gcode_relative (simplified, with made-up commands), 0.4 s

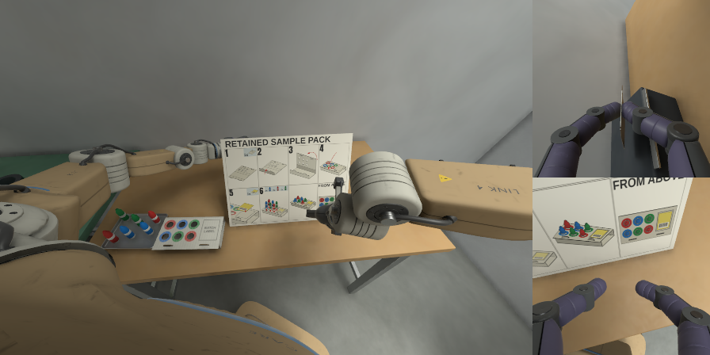R 422 10 126, 52 15 -84, 28 -96 1, 28, tips 0 -23 146, 0 22 146. L 635 368 122, 84 -47 -26, -42 -27 -87, 0, tips 0 7 145, 0 -6 146. Base. Camera 95 39 570, 63 31 -71, 44 -90 0

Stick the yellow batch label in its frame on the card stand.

T1 G91 G1 X0.0 Y0.0 Z0.0 A0.0 B0.0 C0.0 S28.6
T2 G91 G1 X-34.7 Y46.6 Z10.9 A0.0 B0.0 C0.0 S0.5
